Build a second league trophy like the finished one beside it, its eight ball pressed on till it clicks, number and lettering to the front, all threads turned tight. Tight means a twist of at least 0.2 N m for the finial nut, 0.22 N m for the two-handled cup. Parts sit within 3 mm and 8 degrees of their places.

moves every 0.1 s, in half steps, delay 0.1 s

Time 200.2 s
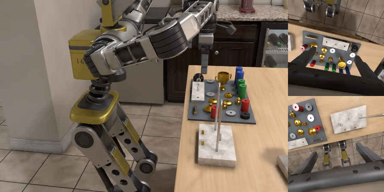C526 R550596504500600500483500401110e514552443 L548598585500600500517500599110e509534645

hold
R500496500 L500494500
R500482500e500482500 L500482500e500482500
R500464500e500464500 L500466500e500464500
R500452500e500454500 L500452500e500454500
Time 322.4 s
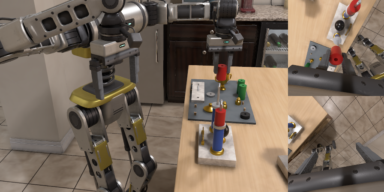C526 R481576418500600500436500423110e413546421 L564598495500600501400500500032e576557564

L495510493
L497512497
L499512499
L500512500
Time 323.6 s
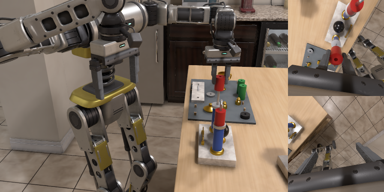C526 R481576418500600500436500423110e413546421 L563611494500600500400500500032e576563564

L500566500
L500556500
L500534500
L500514500500500500513
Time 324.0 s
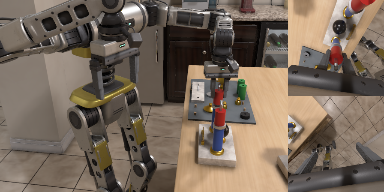C526 R481576418500600500436500423110e413546421 L563622494500600500400500500032e575569565

hold
hold
hold
hold
hold
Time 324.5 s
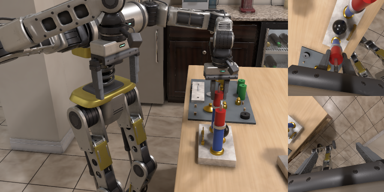C526 R481576418500600500436500423110e413546421 L563623494500600500400500500045e575569565

hold
hold
L499490510
L499478521
L501470528
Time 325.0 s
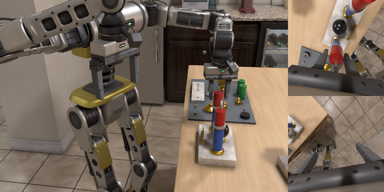C526 R481576418500600500436500423110e413546421 L563621495500600501400500500045e576568567

L503468535
L507476558
L515486581
L523498597
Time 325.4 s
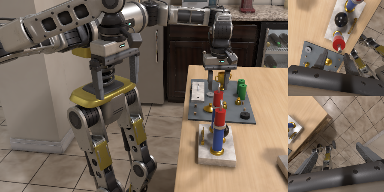C526 R481576418500600500436500423110e413546421 L564616505500600500400500500045e577566579

L527506604501500501513
L527512606
L527514606
L527516606503502500500
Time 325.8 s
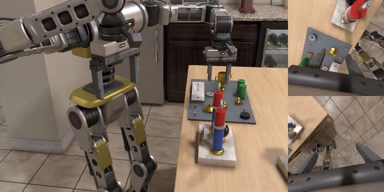C526 R481576418500600500436500423110e413546421 L570617527500600500400500500058e572565602

L529516605
L529518605
L529518605
L529518605
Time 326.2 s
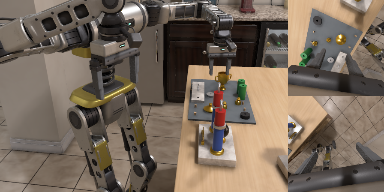C526 R481576418500600500436500423110e413546421 L576621550500600501400500501058e561563623

L529518605501500499500
L529518605
L529518605
L527520604e442488545
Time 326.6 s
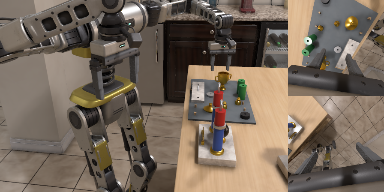C526 R481576418500600500436500423110e413546421 L583625573500600502400500501058e548558636

L527522604
L528524602
L527530604
L530540598
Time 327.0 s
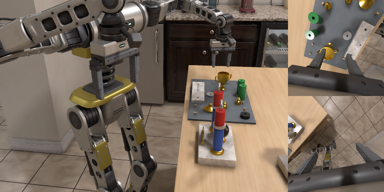C526 R481576418500600500436500423110e413546421 L589630595500600502400500501058e537556643

L532550589
L536566573
L536580558500500500500
L534580540499500499500
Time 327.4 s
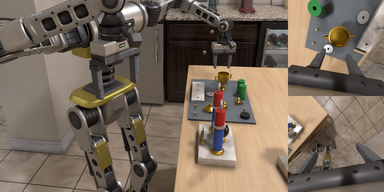C526 R481576418500600500436500423110e413546421 L596642613500600501400500501058e540556641

L529568524499500499500
L516540512
hold
L500500500
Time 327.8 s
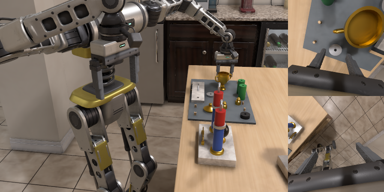C526 R481576418500600500436500423110e413546421 L601654618500600501400500501058e545558638

hold
L501502499
L501514499
L501528499499498501500
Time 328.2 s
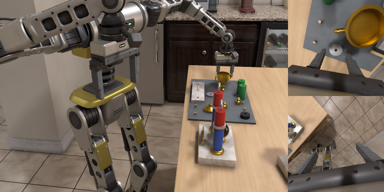C526 R481576418500600500436500423110e413546421 L601654618500600501400500501058e545559638

L501536499
L500532500
L500520500
L500510500
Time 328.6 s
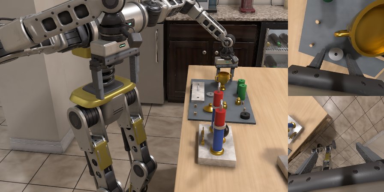C526 R481576418500600500436500423110e413546421 L601661617500600500400500500058e549561635

hold
hold
L500500500499500499491
hold
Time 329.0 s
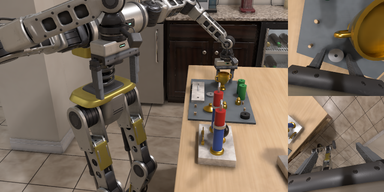C526 R481576418500600500436500423110e413546421 L601662617500600500400500500058e549561635

L500500500500500500500
hold
hold
L500500500500500500482
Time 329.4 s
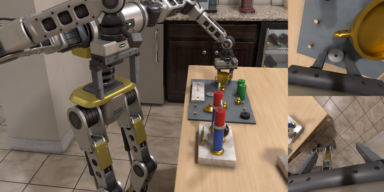C526 R481576418500600500436500423110e413546421 L601662617500600500400500500049e549561635

hold
hold
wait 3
L500486500
L500468500
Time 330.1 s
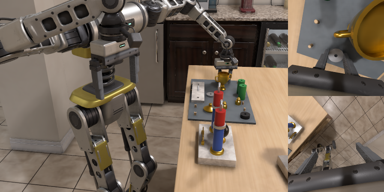C526 R481576418500600500436500423110e413546421 L601661617500600500400500500040e548560636

L499442499503500500500e471488522
L497418497e462488527
L494404486503500500500
L489402474503500500500
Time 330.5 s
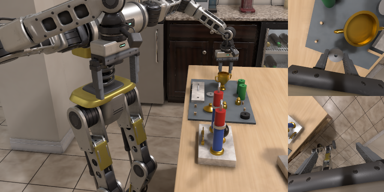C526 R481576418500600500436500423110e413545421 L601645616501600501400501500040e541558641

L484412450
L480426430501502501500
L476444413
L475456403
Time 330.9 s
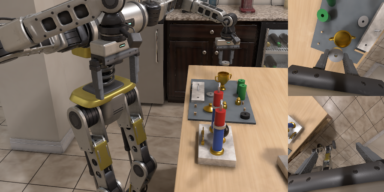C526 R481576418500600500436500423110e413545421 L596629602501600503400501501040e539556642

L473462399
L473466399
L473470399
L474470398
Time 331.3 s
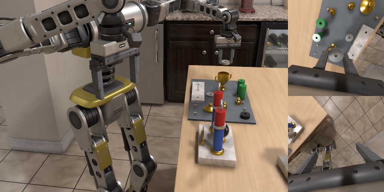C526 R481576418500600500436500423110e413545421 L590621581501600503400501501040e547558637

L474470398
L474472398
L472472398497498500500
L473472396
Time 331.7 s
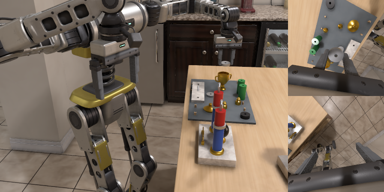C526 R481576418500600500436500423110e413545421 L584615559500600502400500500040e559561625

L474472398e558504425
L474472398e554500414
L473472399e549496412
L472472398
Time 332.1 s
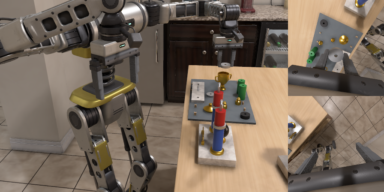C526 R481576418500600500436500423110e413546421 L579608537500600502400500500040e570562607

L474472398
L474474398
L473476396497500500500
L473476396
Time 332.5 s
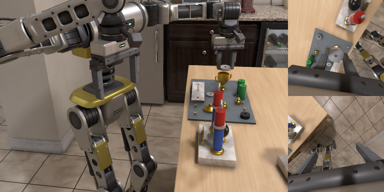C526 R481576418500600500436500423110e413546421 L573603515500600502400500500040e577561585

L473480396
L473484396
L473492396
L471500395
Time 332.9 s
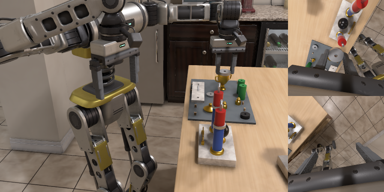C526 R481576418500600500436500423110e413546421 L567599493500600501400500500040e575559562

L471508395497500500500
L474514398
L478516409
L483514424
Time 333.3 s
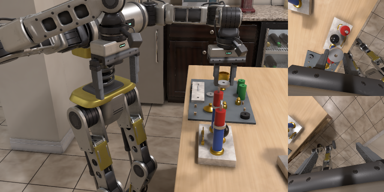C526 R481576418500600500436500423110e413546421 L561602471500600501400500500040e568558542

L490508455
hold
hold
hold
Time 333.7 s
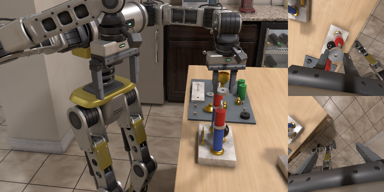C526 R481576418500600500436500423110e413546421 L559603466500600500400500500040e565558537

hold
hold
L497502489
L493504478
L492506476
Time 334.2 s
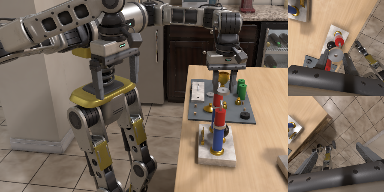C526 R481576418500600500436500423110e413546421 L559603464500600500400500500040e564558534

L493508480
L495508487
L497510492497502500500
L498512496
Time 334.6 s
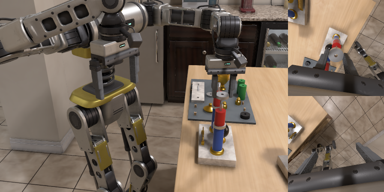C526 R481576418500600500436500423110e413546421 L557604460500600500400500500040e562559532

L501512499500500500500
L500512500
L499512499
hold
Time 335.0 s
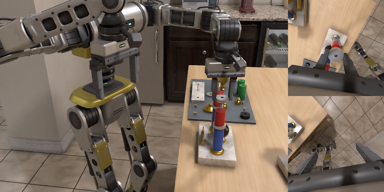C526 R481576418500600500436500423110e413546421 L557607460500600500400500500040e562560532

hold
hold
L500514500
L500530500
